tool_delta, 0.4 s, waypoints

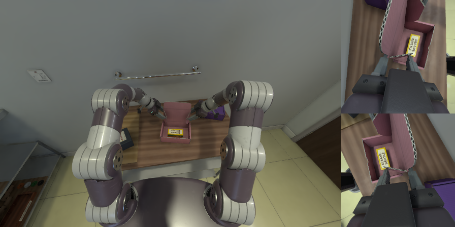R 133 580 503, -55 81 21, 18 -13 98, 50. L -51 582 518, 57 81 12, 2 13 -99, 50. Base. Head 0 48. Camera 756, 0 75 67, 100 0 0

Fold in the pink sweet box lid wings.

R501486497500500500461 L500514498500500500458 B500500500
